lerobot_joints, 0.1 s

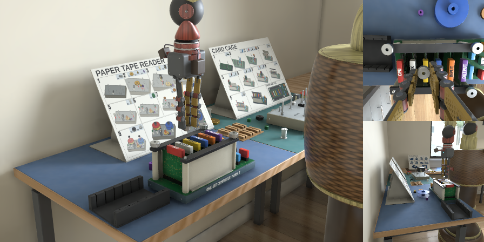R joints -34 18 43 97 -2 20 -141, 428 269 182, 1 -1 -100, -6 -100 1, 22. Torso joints 362. Base. Camera -224 1118 538, 59 -74 -32, -79 -62 -1
{"j1.pos": -34.3, "j2.pos": 18.4, "j3.pos": 43.4, "j4.pos": 97.3, "j5.pos": -1.5, "j6.pos": 20.5, "j7.pos": -140.6, "grip.pos": 17, "t1.pos": 362.5, "forward.pos": 0.0, "left.pos": 0.0, "turn_left.pos": 0.0}

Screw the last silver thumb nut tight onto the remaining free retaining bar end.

{"j1.pos": -40.5, "j2.pos": 18.2, "j3.pos": 43.3, "j4.pos": 97.3, "j5.pos": 0.0, "j6.pos": 20.7, "j7.pos": -155.3, "grip.pos": 0, "t1.pos": 362.5, "forward.pos": 0.2, "left.pos": 0.1, "turn_left.pos": 0.0}
